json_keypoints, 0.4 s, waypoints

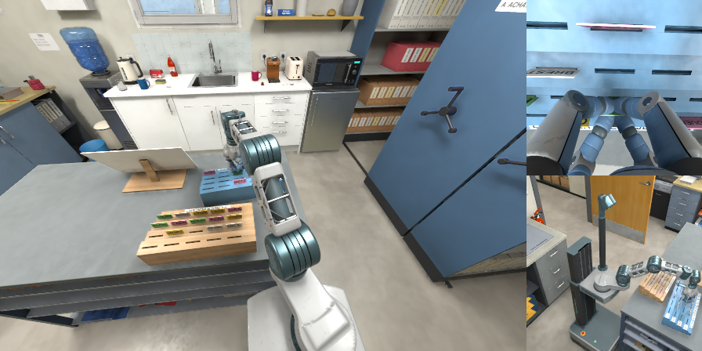R 689 226 108, 3 1 -100, 58 81 3, 4, tips 0 -11 156, 11 0 157, 0 11 156, -11 0 157. Base. Camera 22 156 704, 71 -6 -70, -9 -100 0
{"arm": {"points": [684.5, 224.4, 228.0, 681.6, 216.4, 107.7, 695.4, 235.8, 108.4], "thumb": [0.0, -11.4, 156.4], "index": [10.6, 0.0, 157.3], "middle": [0.0, 11.4, 156.4], "ring": [-10.8, 0.0, 157.0]}, "base": [0.0, 0.0, 0.000]}

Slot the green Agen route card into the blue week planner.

{"arm": {"points": [684.9, 224.6, 213.1, 683.3, 218.2, 92.9, 695.0, 234.5, 93.5], "thumb": [0.0, -3.3, 151.6], "index": [-4.7, 0.0, 148.5], "middle": [0.0, -2.2, 148.8], "ring": [3.9, 0.0, 148.9]}}
